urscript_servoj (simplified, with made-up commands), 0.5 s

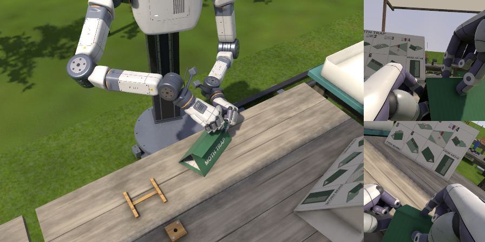R joints 62 26 -73 92 60 -44 26, 582 57 98, -3 32 -95, 74 64 20, 18, tips 15 24 124, 15 71 126, 6 44 74, -10 40 66, -21 39 60. L joints 0 13 -32 104 -70 -40 120, 573 101 52, 82 -33 -46, -56 -58 -59, 0, tips 15 -41 124, 17 -52 125, 6 -45 63, -10 -43 56, -22 -42 51. Torso joints 685. Base. Camera 1267 -221 923, -66 15 -74, 23 97 -1
right: servoj([1.0804, 0.4467, -1.2745, 1.5989, 1.0387, -0.7715, 0.4594])
right: rq_move(208)
right: set_thumb([0.015, 0.024, 0.124])
right: set_index([0.015, 0.071, 0.126])
right: set_middle([0.006, 0.044, 0.074])
right: set_ring([-0.010, 0.040, 0.066])
right: set_little([-0.021, 0.039, 0.060])
left: servoj([-0.0044, 0.2249, -0.5562, 1.8162, -1.2133, -0.6901, 2.0895])
left: rq_move(255)
left: set_thumb([0.015, -0.041, 0.124])
left: set_index([0.017, -0.052, 0.125])
left: set_middle([0.006, -0.045, 0.063])
left: set_ring([-0.010, -0.043, 0.056])
left: set_little([-0.022, -0.042, 0.051])
set_torso([0.685])
set_base([0.000, 0.000, 0.0000])

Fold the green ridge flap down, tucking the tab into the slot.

right: servoj([1.0711, 0.4515, -1.2760, 1.5930, 1.0487, -0.7511, 0.4360])
right: rq_move(212)
right: set_index([0.015, 0.068, 0.125])
right: set_little([-0.021, 0.039, 0.059])
left: servoj([-0.0039, 0.2252, -0.5567, 1.8164, -1.2122, -0.6902, 2.0872])
left: set_thumb([0.019, -0.065, 0.113])
left: set_index([0.022, -0.025, 0.111])
left: set_middle([0.006, -0.044, 0.063])
left: set_little([-0.022, -0.042, 0.050])
set_base([0.000, 0.000, 0.0001])
